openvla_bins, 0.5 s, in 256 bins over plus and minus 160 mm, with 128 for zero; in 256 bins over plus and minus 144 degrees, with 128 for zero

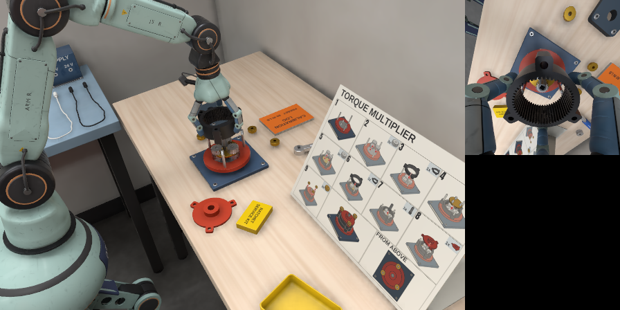R -36 -83 1172, 15 77 62, 88 -39 27, 91, tips 0 -52 146, 46 27 146, -47 28 146. Base. Camera 791, -14 -77 -62

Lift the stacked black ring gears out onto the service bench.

71 108 169 128 128 128 136 128 128 128 128 128 128 128 128 128 128 128 128
